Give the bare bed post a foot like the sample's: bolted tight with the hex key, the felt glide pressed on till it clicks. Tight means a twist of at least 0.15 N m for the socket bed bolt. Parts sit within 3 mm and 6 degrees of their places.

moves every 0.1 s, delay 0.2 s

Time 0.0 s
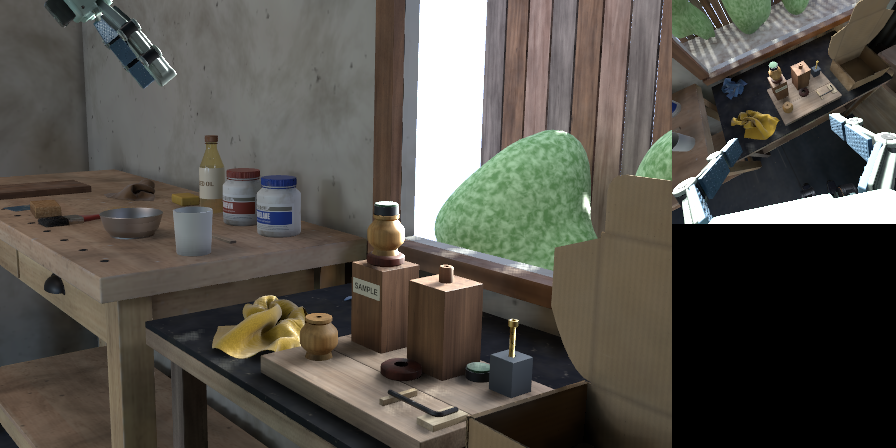C511 R440506527559579519535496407138e360427439

hold
B505500500
B517500500
B532500500
B545500500
B553500500
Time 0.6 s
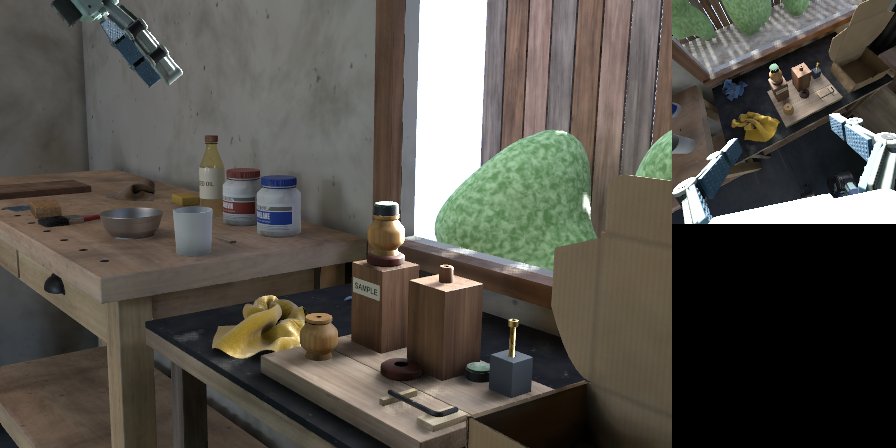C511 R444506528559578519535496407138e363427440

B553500500
B548500500
B536500500
B522500500
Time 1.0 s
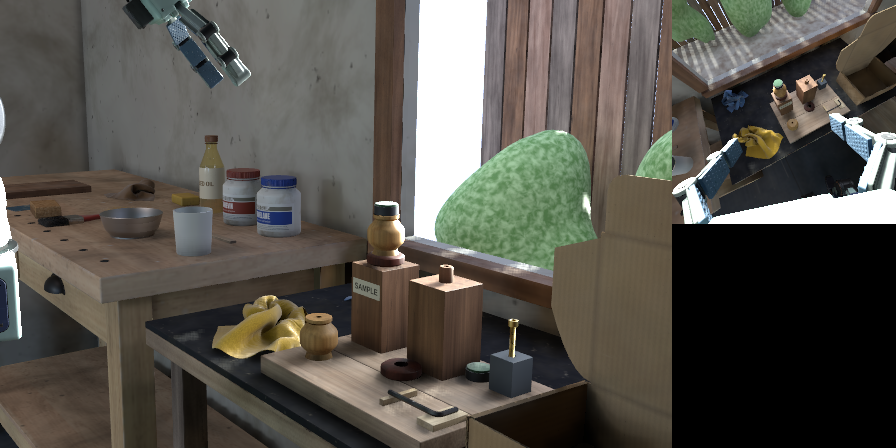C511 R466506537559579519535496407138e383427449

hold
hold
hold
hold
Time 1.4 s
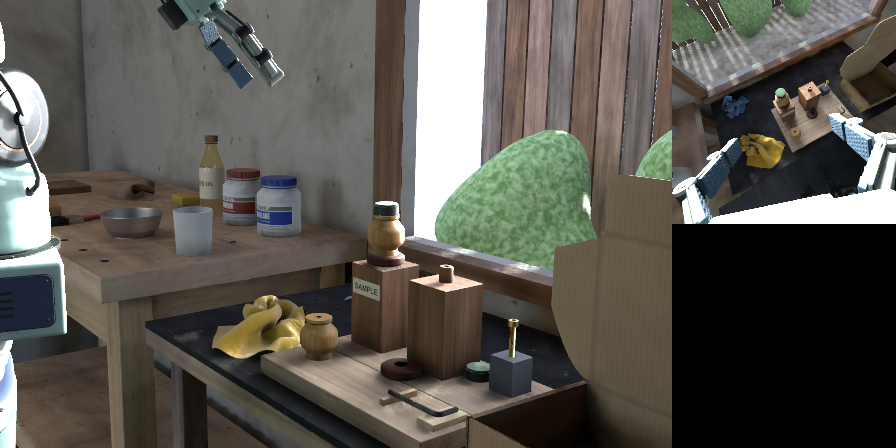C511 R473506541559579518535496407138e393427453

hold
hold
hold
hold
R503501500501502500500
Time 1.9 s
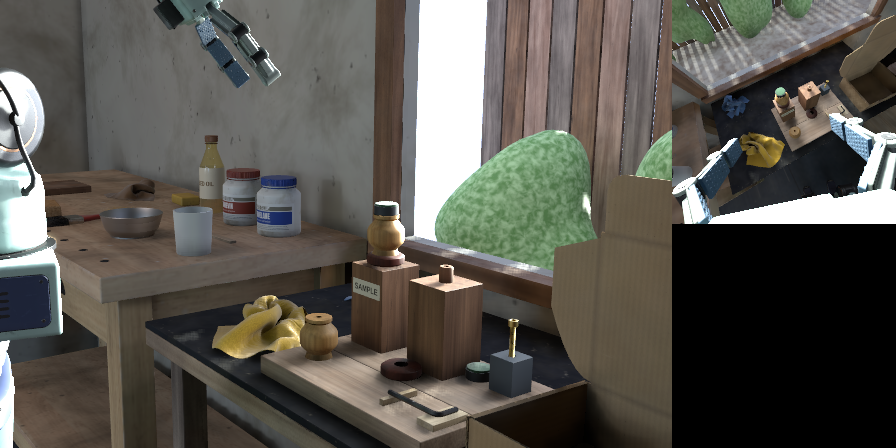C511 R472506540559579519535496407138e392427453

R508502498503505501500
R515504497505508502500
R522506495507512503500e508498509
R528508492509516504500e511497511
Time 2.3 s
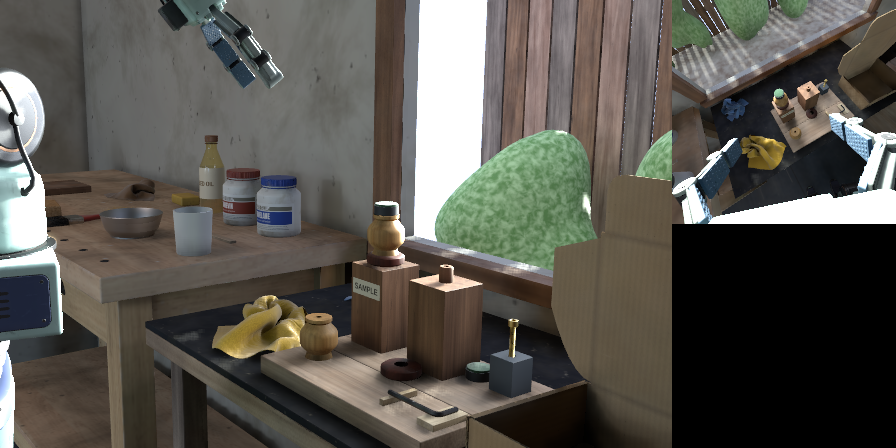C511 R475507540559579518531499405138e393427454

R533509488510520504500e511497515
R540511483512524503500e511497518
R545512478514527502500e513497520
R550514470515530501500e515497522
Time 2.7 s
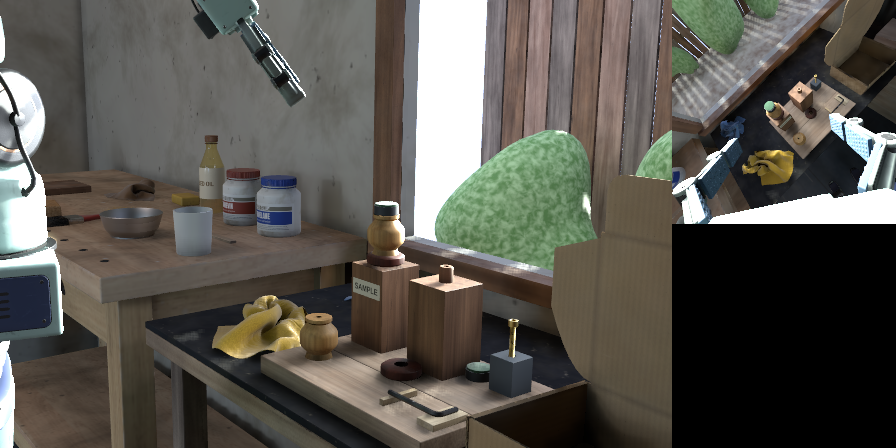C511 R488510535559580513504514401138e397425459

R555515462515532500500e517498525
R551518463508525499500
R534521477496507498500
R517525491488491500500
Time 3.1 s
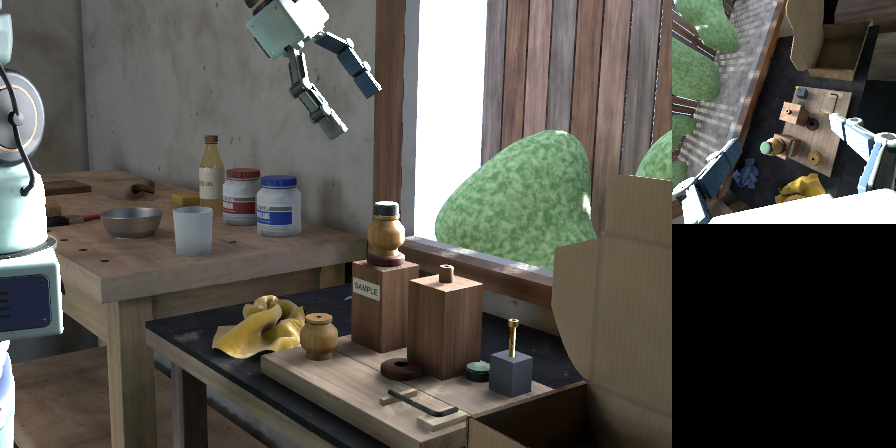C511 R510517521561579503461534414138e404424469

R508528498485484502500e517503521
R507532499485483504500e521504518
R507536498486483505500e525506516
R505537499487483506500e527507512
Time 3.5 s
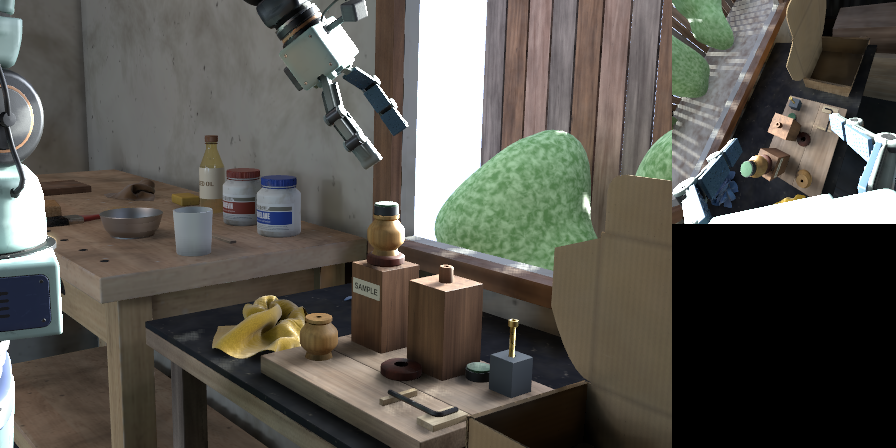C511 R518528517560580497472518406138e411425481

R503538498489483507500e529507508
R502539498492483508500e530508504
R500537498494483508500e530509499
R498535499495484507500e529509495
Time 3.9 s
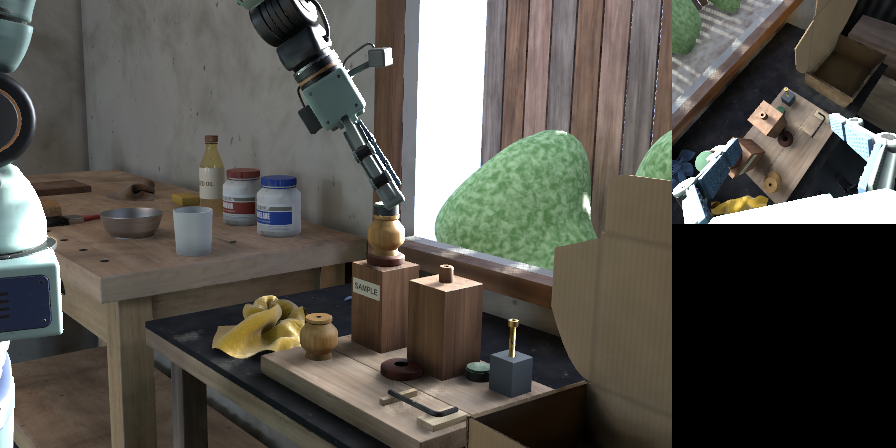C511 R520545516552585496497497400138e423428486

R497533500497485506500e529510492
R497530502499486506500
R497525503501486506500
R497522503501487505500e523510484
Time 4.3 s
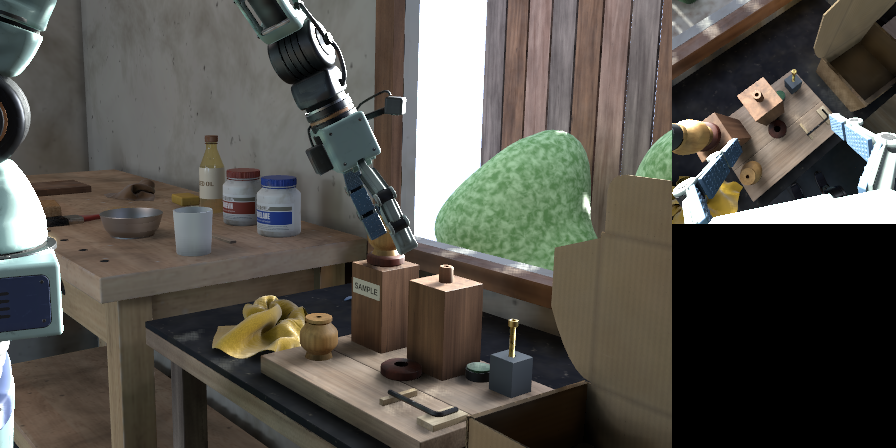C511 R519560516543590502521492403138e437432485

R497519503502489504500e521509483
R497515504503491503500e517508484
R498511504503492502500e514508484
R499508504503493501500
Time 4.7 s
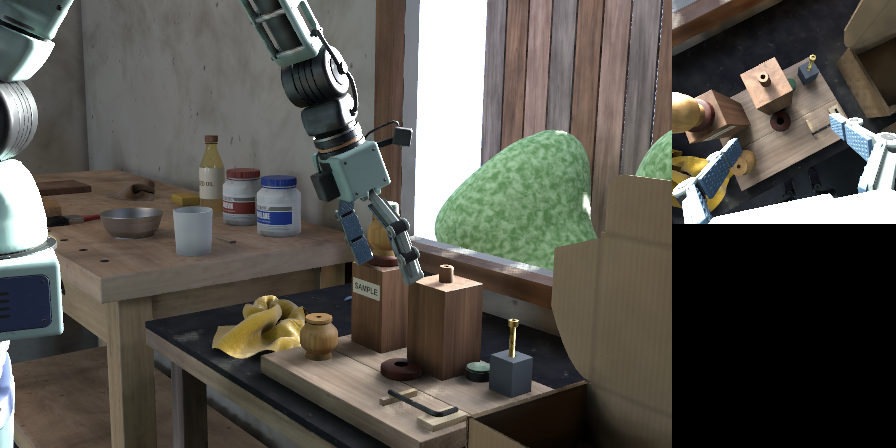C511 R518569518536593511539496408138e447437479

R500506504503494501500
R499504503502496501500
R500502501501498500500
hold
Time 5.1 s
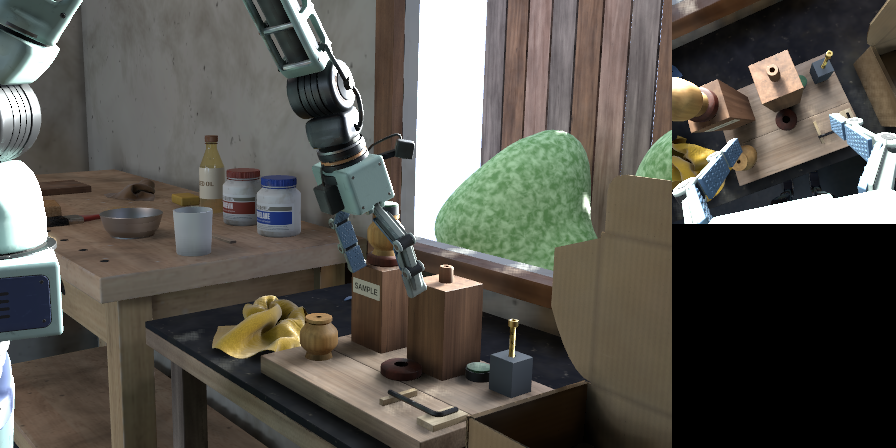C511 R518573519532593518548500413138e452440473

R499501500500499500500
hold
hold
hold
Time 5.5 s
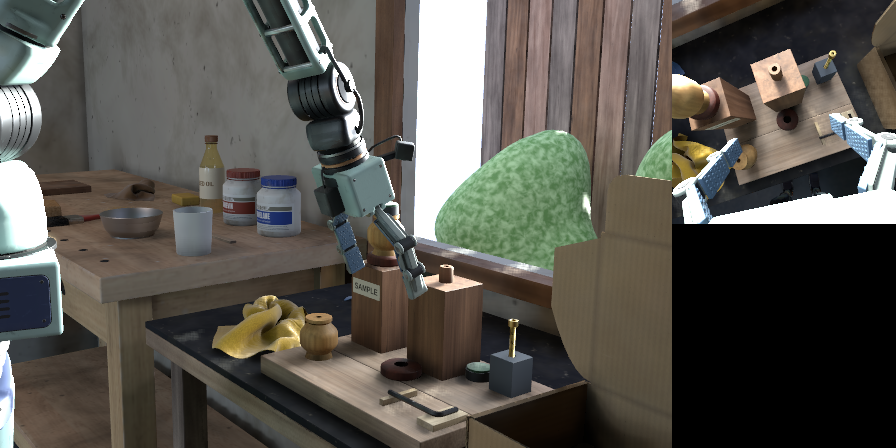C511 R518573520532593519550500413138e452440472

R505495500500500500460
R509493501500500500460
R507507502500500500460
R503524502500500500460
R502535503500500500460
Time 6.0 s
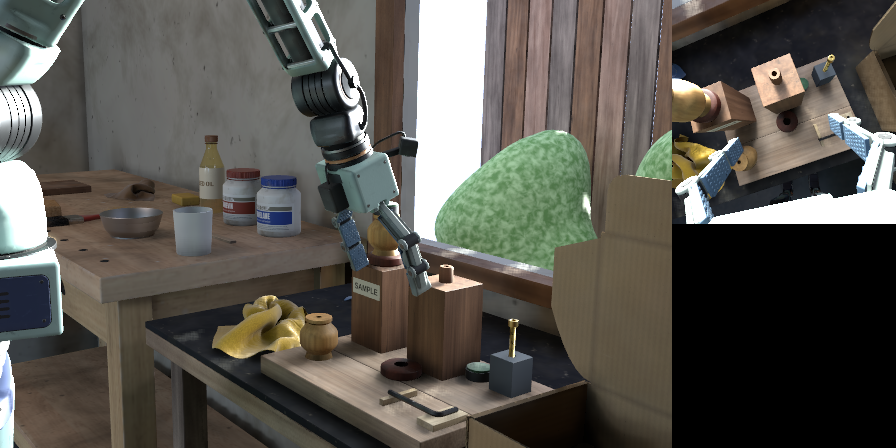C511 R519571520532593519550500413131e453441470

R504538504500500500469
R505539504
R506536503
R505531502
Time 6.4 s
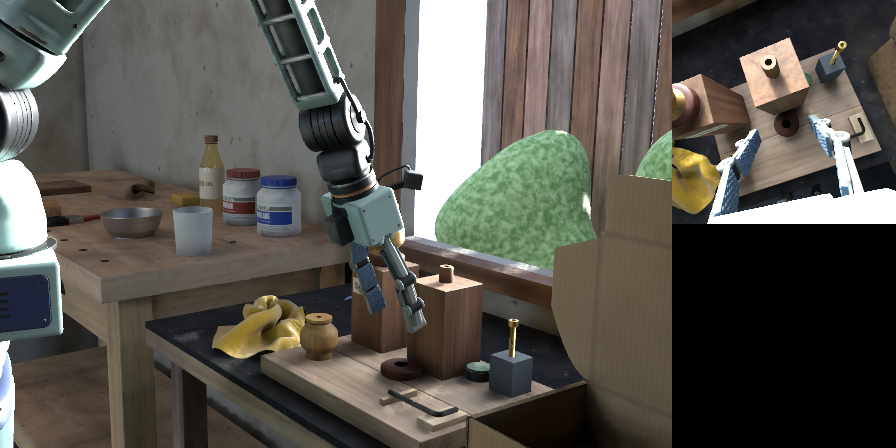C511 R521585521532593519550501413076e461447479

R504524502
R503517502
R502511501
hold
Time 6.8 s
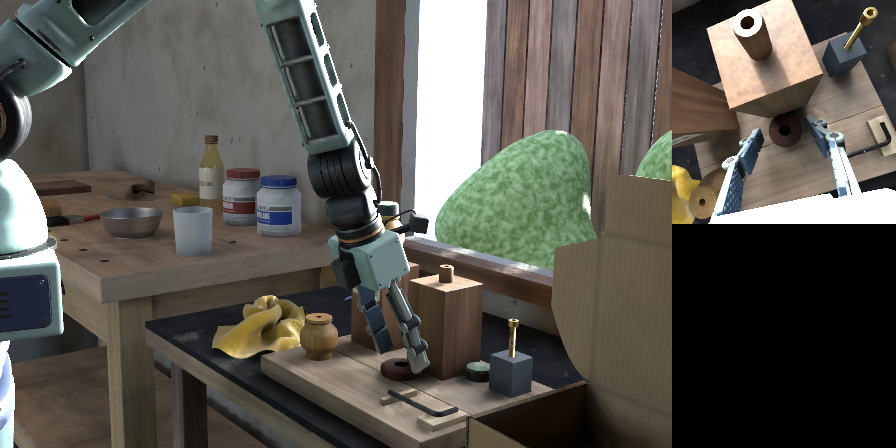C511 R523599522532593519550501414074e467455492

R500501500
hold
R500500500499500500468
hold
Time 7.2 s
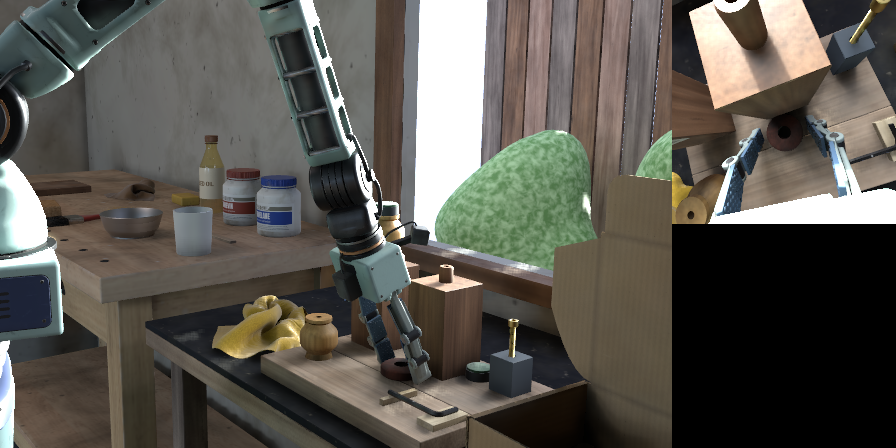C511 R524602522532593519550500413074e467457496

hold
hold
hold
hold
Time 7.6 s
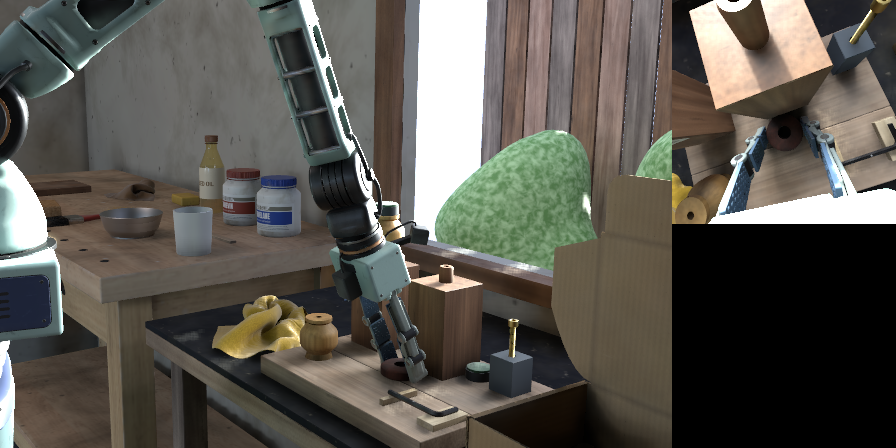C511 R524602523532593518550500413057e467457496

hold
hold
R500491500
R500480500
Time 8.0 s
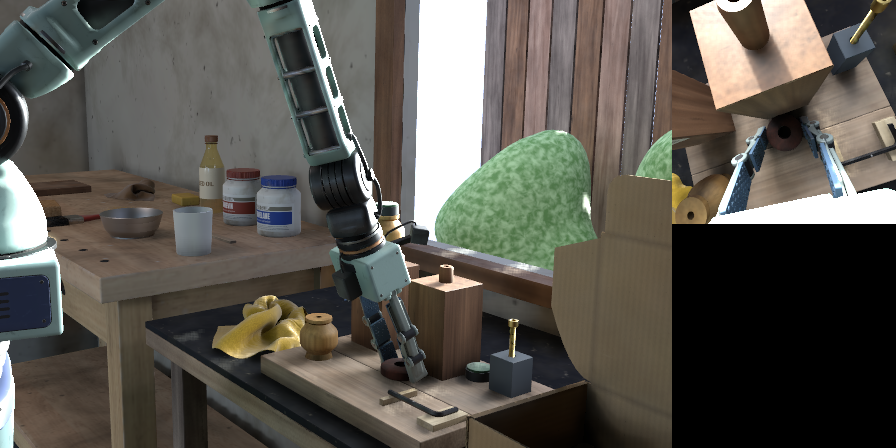C511 R524602523532593518550500413056e467457496

R500466501501500500500
R501455500
R501449500e483477452
R501447500500500500500e479479461
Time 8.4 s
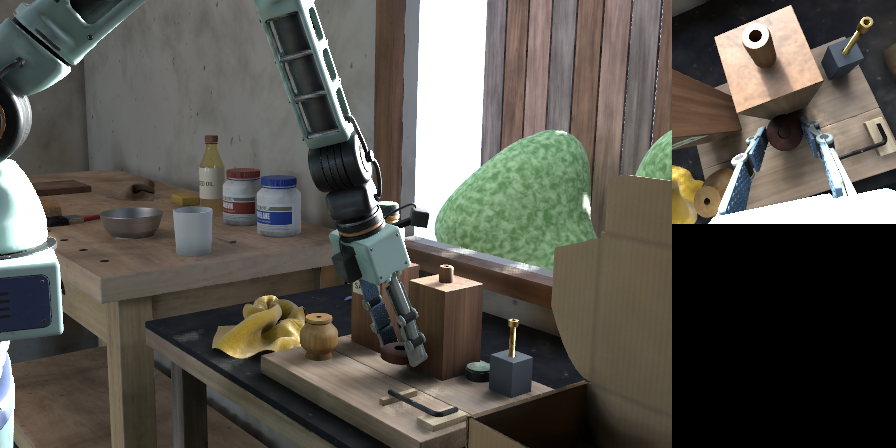C511 R524593523532593518550500413056e465452488

R503447502498502500500
R508450504497503499500
R520458512495505498500
R530470517494507497500
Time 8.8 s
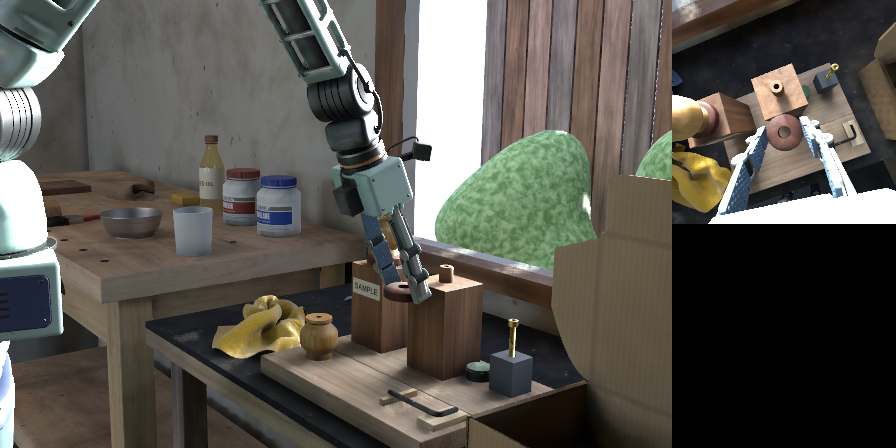C511 R524571522533593516549498413056e456442472

R532487518494506497500
R527500514495505497500
R517508509497504497500
R507511504
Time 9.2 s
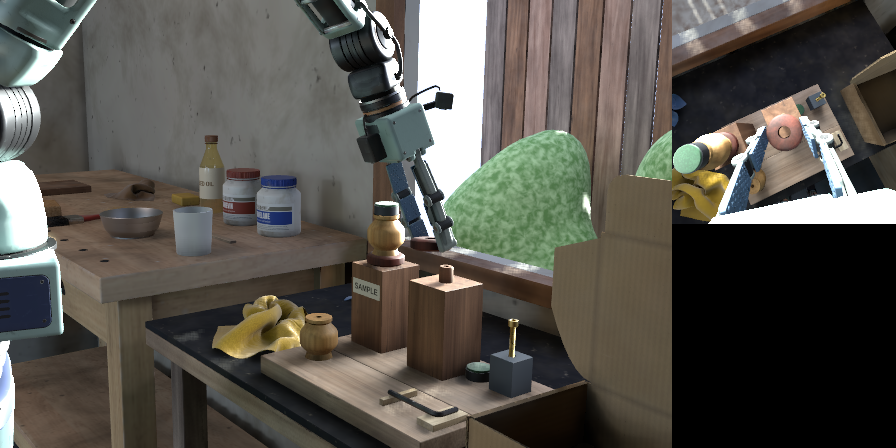C511 R535557528536593506541490409056e456443477

R501509501
R500505500
R500503500
R500502500
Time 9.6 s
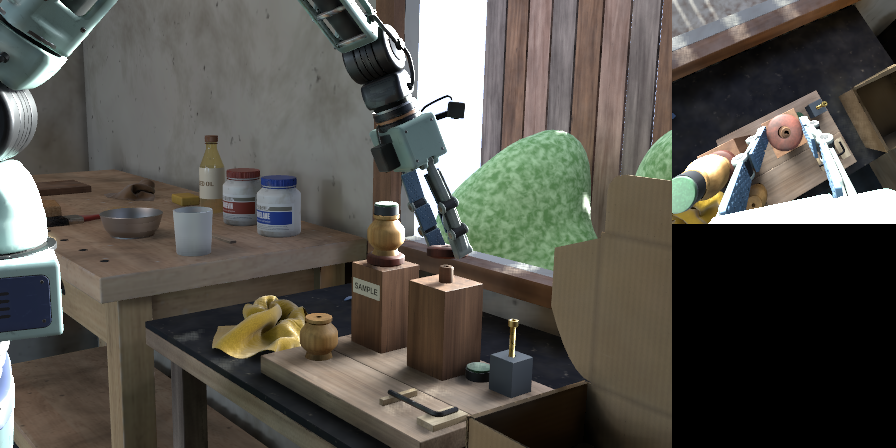C511 R540561531539592502538486408056e459446482

hold
hold
hold
R499502500500500499500
R498504499500500498500
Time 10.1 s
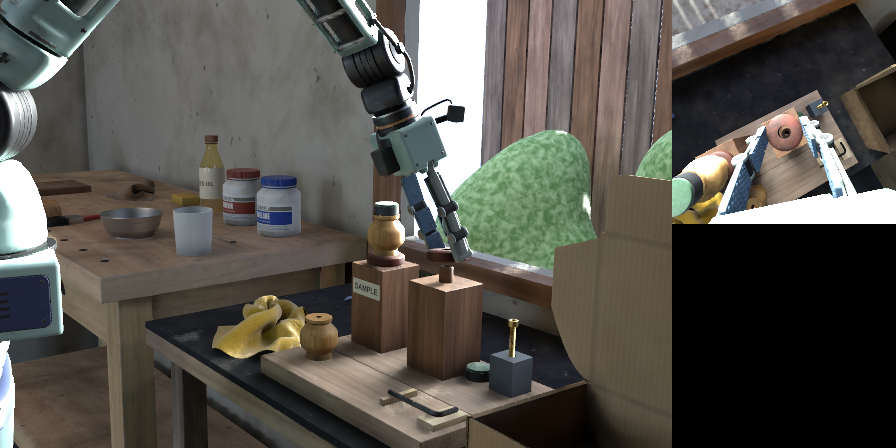C511 R540562531539592502538486408056e460446482

R497504499500500498500
R499503500
R501503499
R502502498
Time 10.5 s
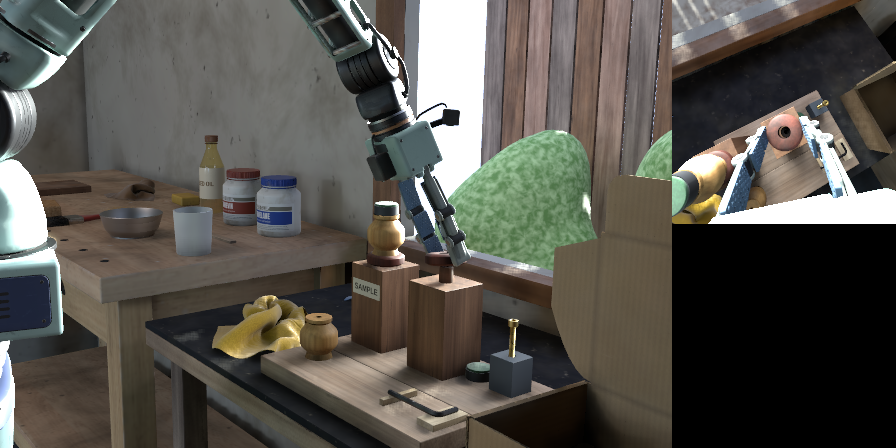C511 R539563531541591502537485408056e459446483

hold
R499501497
R499502498501500500500
R501501498502500501500
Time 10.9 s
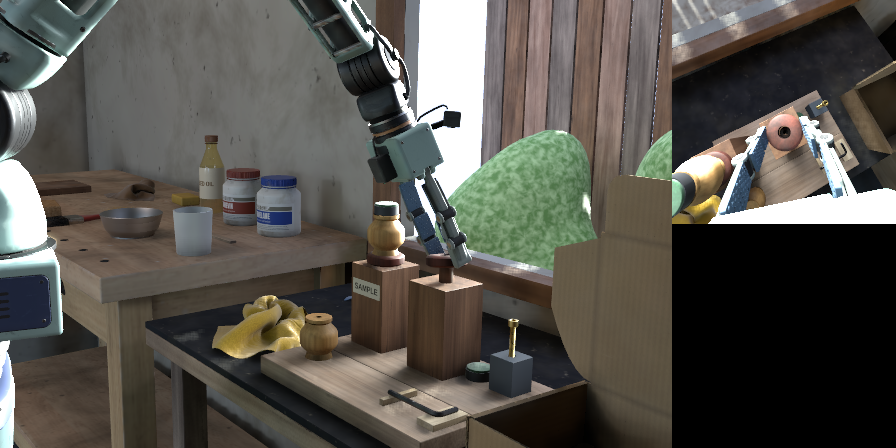C511 R539564530541591502537486408056e459446483

R501502498503500502500
R501502498505500503500
R501503499507500503500
R501504499507500503500
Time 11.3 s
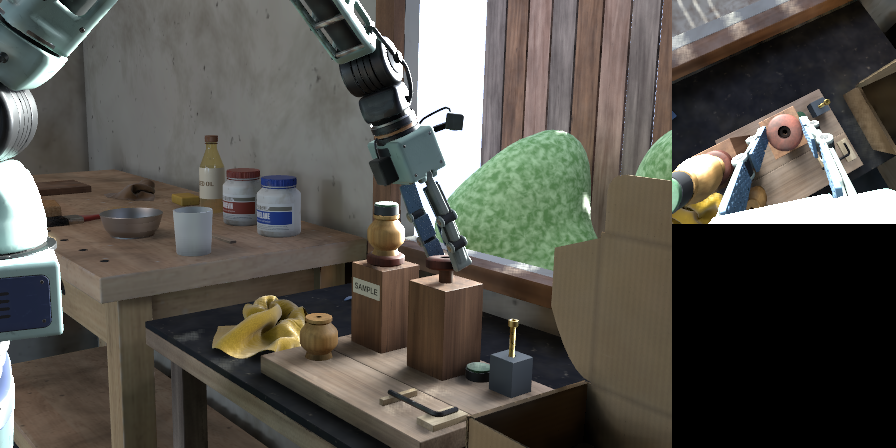C511 R539565530539592507538490408056e460446481

R500504500504500502500
R500504500502501500500
R500504500
R500504500
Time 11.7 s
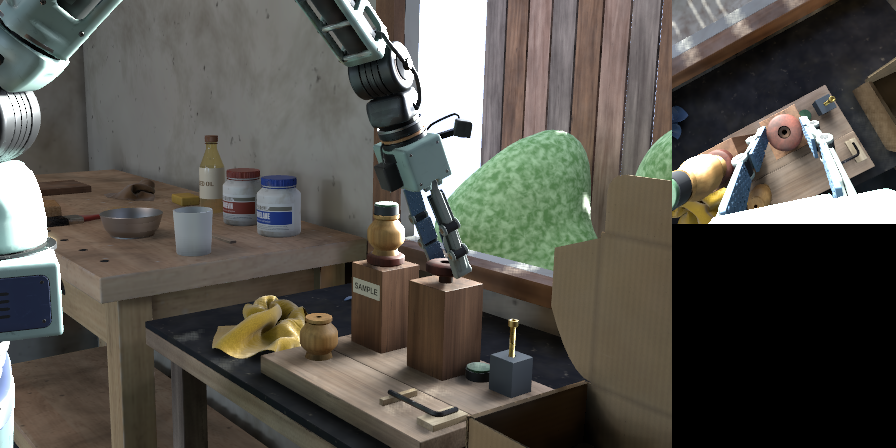C511 R539566529536592514538499407056e462448474

R500504500
R500505500
R500505500
R500504500
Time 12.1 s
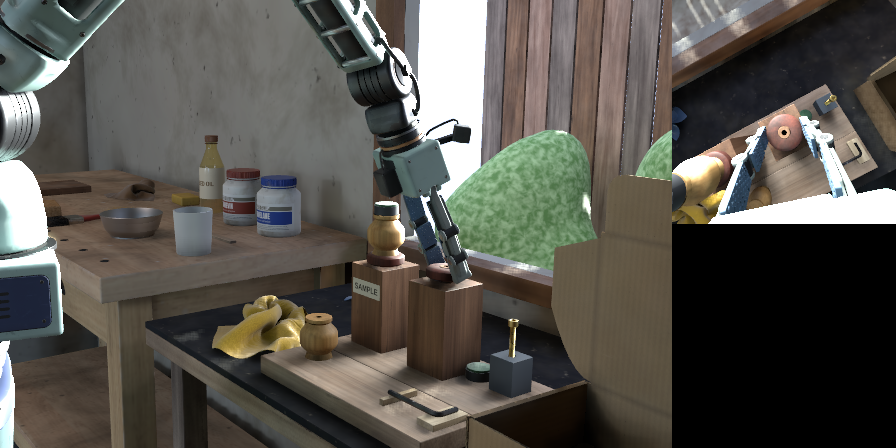C511 R539568529537592514537499407056e462448475

R500503500
hold
hold
R500502500499500501517
hold
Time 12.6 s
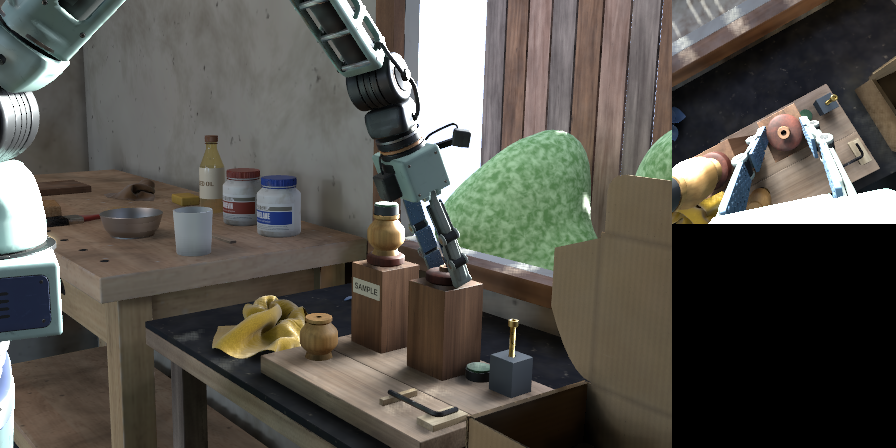C511 R540569529537592515537500407056e463449476

R500502500500500500500
hold
R499497501500499500500
R497488500
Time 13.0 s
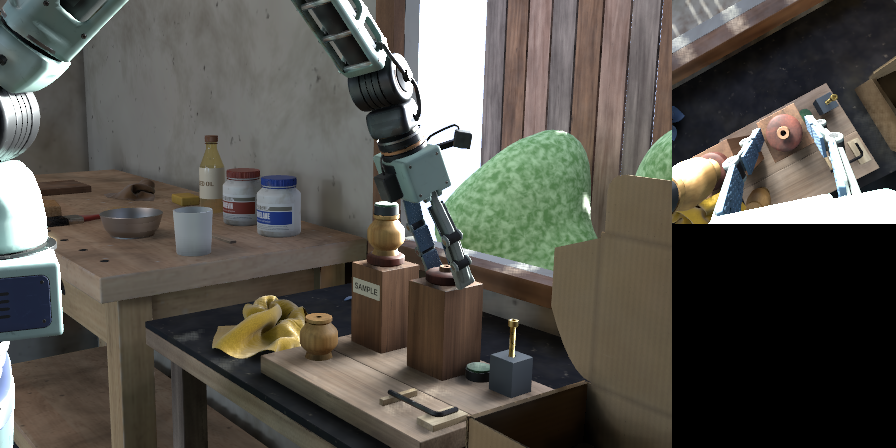C511 R540570529536592514537499407073e463449476

R490480499500499500500
R473478501501496499500
R457483505501494499500
R449493507501494499500
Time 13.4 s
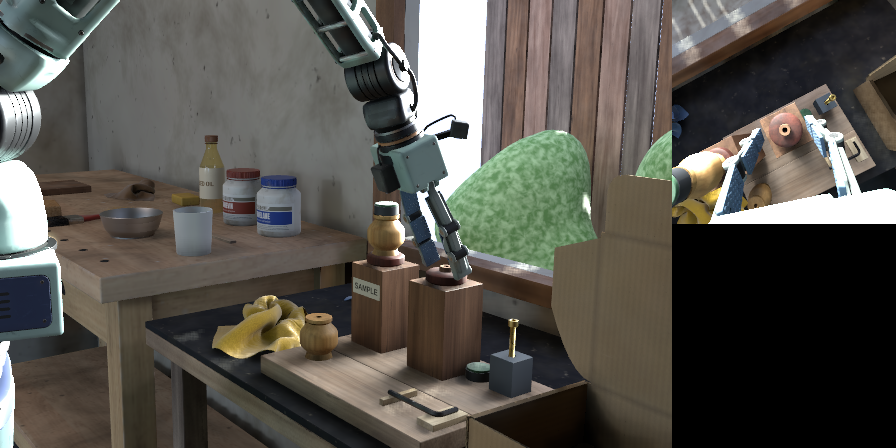C511 R538565529536592515539499408073e460446474

R447504509501493499503
R447512509500493500500
R453514508500494500500
R469512506500495500500
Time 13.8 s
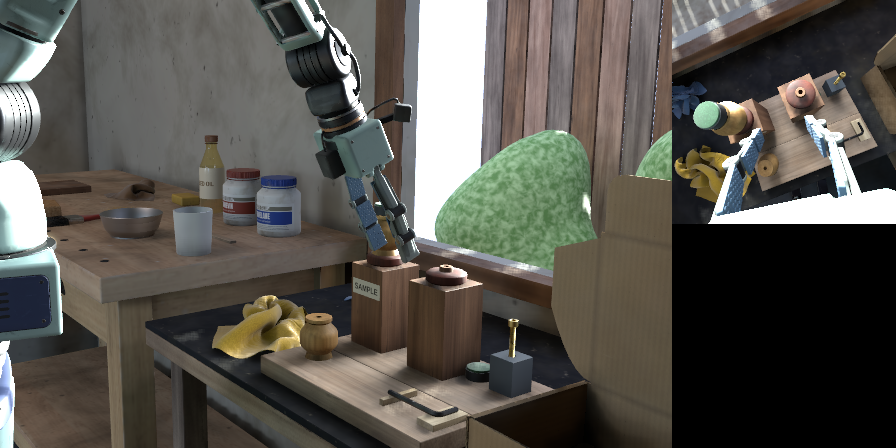C511 R517562532537591520547500412075e446436476

R483510504500497500500
R489509503500498500500
R489508503
R488507503500499500500
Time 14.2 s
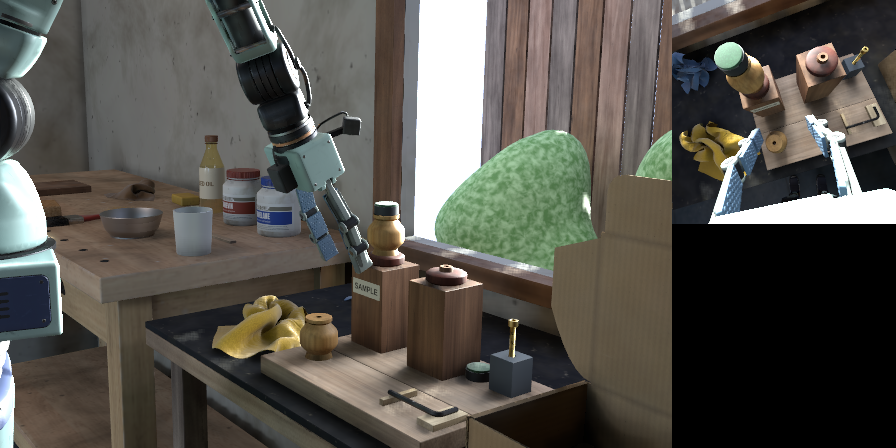C511 R502567535536590522553500415076e439433483

R488508502500498500500
R488508502500498500500
R488509502500498500500e483501530
R489510503e480504537
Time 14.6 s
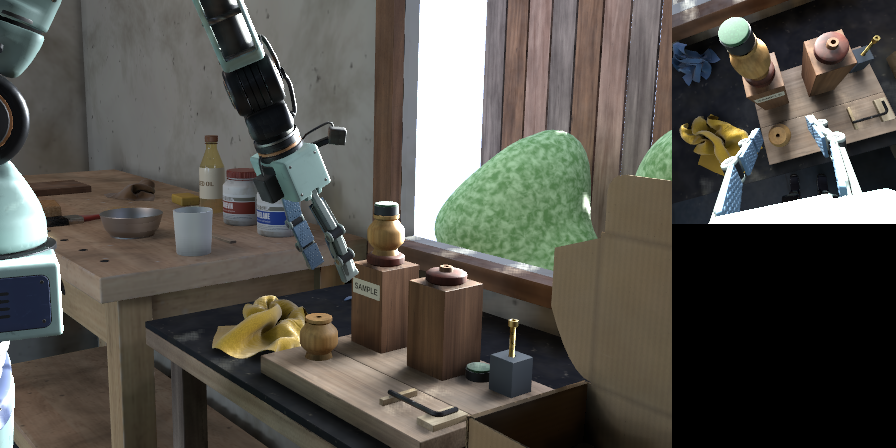C511 R497570536536590524555500417076e436433490

R491510504500499499500e483506535
R493511503500498499500e489507528
R493511502e492508524
R494512502500499500500
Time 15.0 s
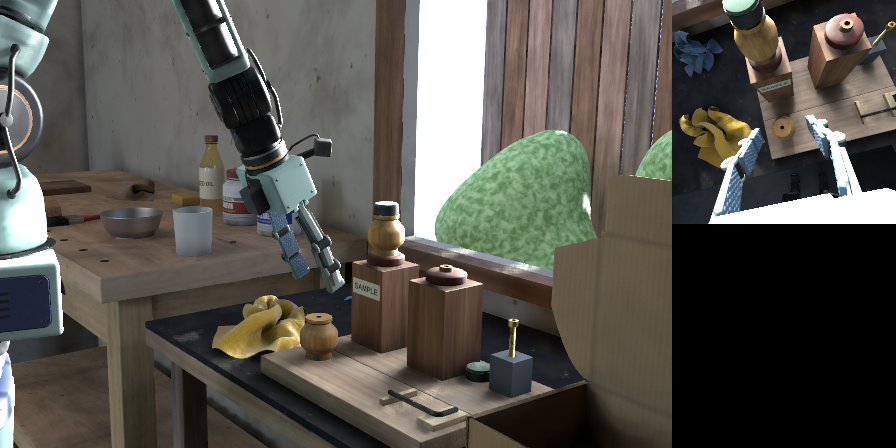C511 R492574538535590525557500418076e429434504

R497513503500499499500
R500510502500499499500
hold
hold
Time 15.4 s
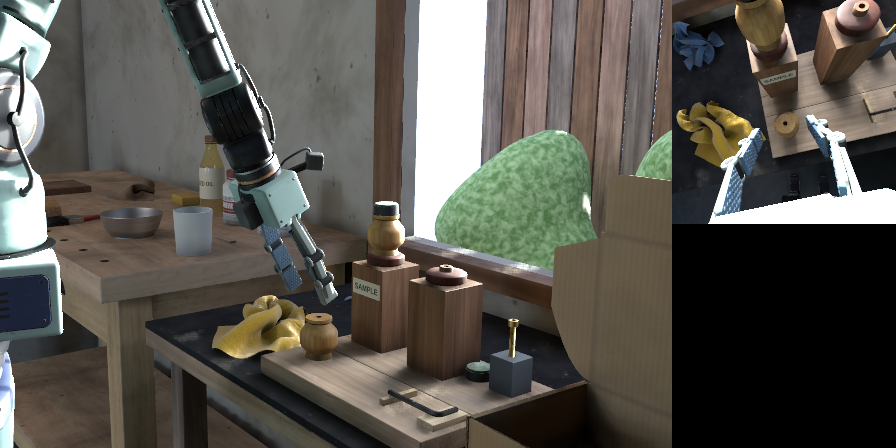C511 R490579539536590526559500419076e426438514

hold
hold
R501508501
R503517502
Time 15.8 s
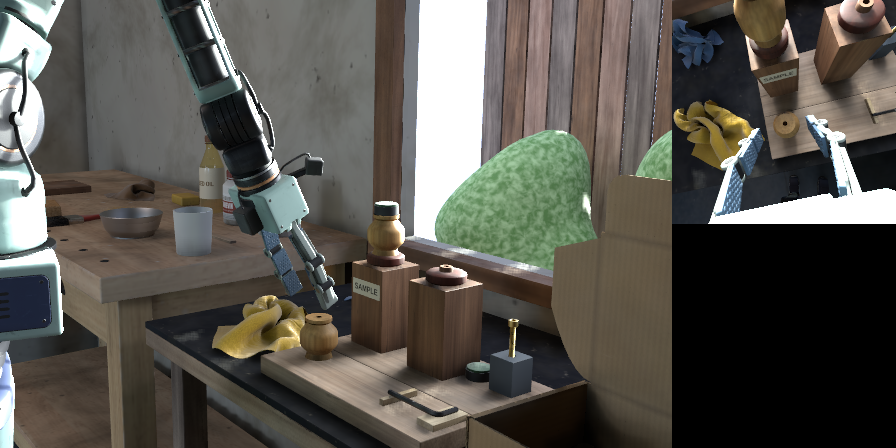C511 R490580539536589527560500420076e426439516

R505526503
R506530503
R506528504
R504524503
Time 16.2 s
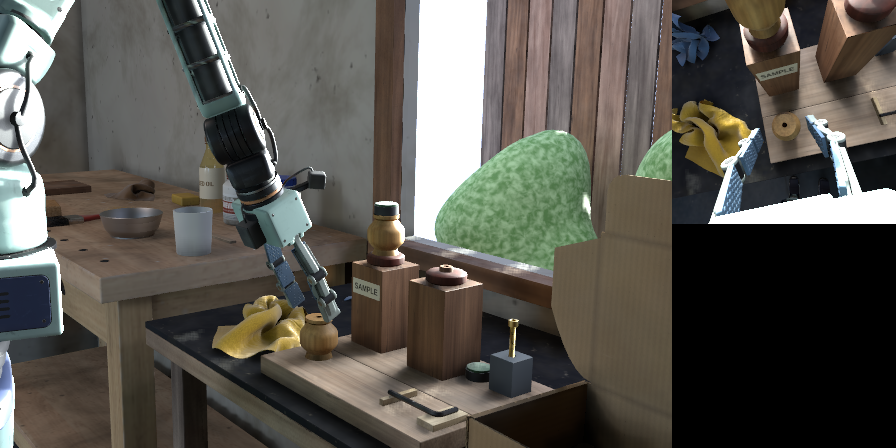C511 R492587540536590527560500420076e429445524

R503517502
R502511501
hold
R500501501
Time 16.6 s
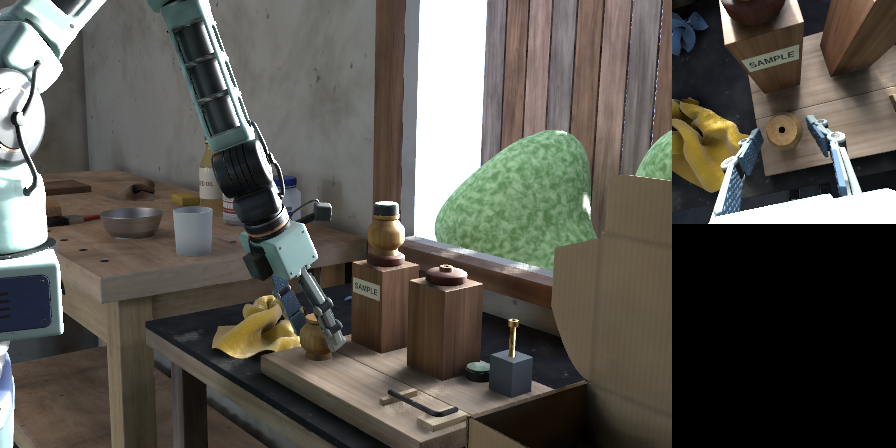C511 R494598541536590526560500420076e432456534

hold
R500500500499500501466
hold
R500500500500500500500
